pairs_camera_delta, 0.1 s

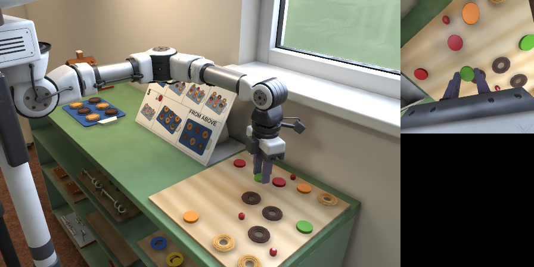R 160 107 864, 1 88 47, 34 44 -83, 32. Camera 560, 0 -89 -46

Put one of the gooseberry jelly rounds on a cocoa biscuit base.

position x=-44 y=-26 z=+17 rotation rx=+0.0 ry=-3.9 rz=-1.4 grip=-2
